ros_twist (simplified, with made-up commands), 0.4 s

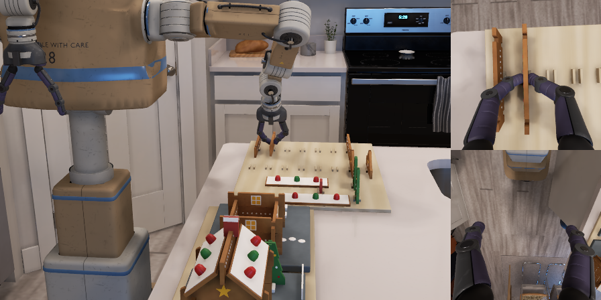R 347 7 290, 0 0 -100, 0 100 0, 126, tips 0 -74 146, 0 74 147. L -259 512 44, -47 0 -88, 1 100 0, 2, tips 0 10 145, 0 -9 146. Base. Camera 1588 616 604, -94 -13 -30, -13 99 -2

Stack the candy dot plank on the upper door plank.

right_twist: {linear: {x: 0.000, y: 0.000, z: 0.000}, angular: {x: 0.00, y: 0.00, z: 0.00}}
right_gripper: {position: 0.126}
right_thumb: {thumb_x: 0.000, thumb_y: 0.000, thumb_z: 0.000}
right_index: {index_x: 0.000, index_y: 0.000, index_z: 0.000}
left_twist: {linear: {x: 0.000, y: -0.001, z: 0.057}, angular: {x: 0.00, y: 0.00, z: 0.00}}
left_gripper: {position: 0.000}
left_thumb: {thumb_x: 0.000, thumb_y: 0.000, thumb_z: 0.000}
left_index: {index_x: 0.000, index_y: 0.000, index_z: 0.000}
cmd_vel: {linear: {x: 0.000, y: 0.000}, angular: {z: 0.000}}
